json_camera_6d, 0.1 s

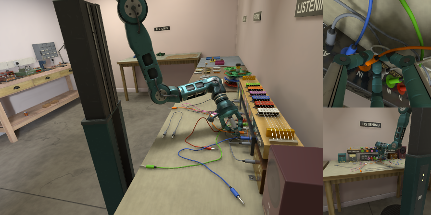R 344 110 862, 47 86 18, 15 -28 95, 11, tips 0 -17 153, 10 6 152, -11 7 152. Base. Camera 505, -10 -92 -38
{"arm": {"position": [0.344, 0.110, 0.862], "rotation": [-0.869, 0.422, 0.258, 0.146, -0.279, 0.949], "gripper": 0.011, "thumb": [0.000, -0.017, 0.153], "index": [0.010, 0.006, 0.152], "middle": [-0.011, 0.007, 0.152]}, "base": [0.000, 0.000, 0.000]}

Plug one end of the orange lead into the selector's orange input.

{"arm": {"position": [0.345, 0.110, 0.862], "rotation": [-0.869, 0.422, 0.256, 0.145, -0.279, 0.949], "gripper": 0.012, "thumb": [0.000, 0.008, 0.139], "index": [-0.017, -0.010, 0.130], "middle": [0.016, -0.009, 0.131]}, "base": [0.000, 0.000, 0.000]}
